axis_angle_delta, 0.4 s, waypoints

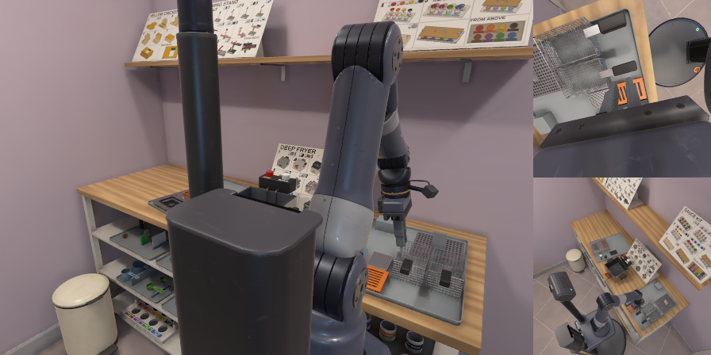R 420 -46 158, 1 -22 -98, -100 -4 0, 16. Base. Camera -371 -178 563, 78 55 -31, 58 -82 0

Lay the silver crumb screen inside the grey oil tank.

position: 15.7 -3.6 -2.8; rotation: 1.00 0.04 -0.08 6.7
base: 0.0 0.0 0.0
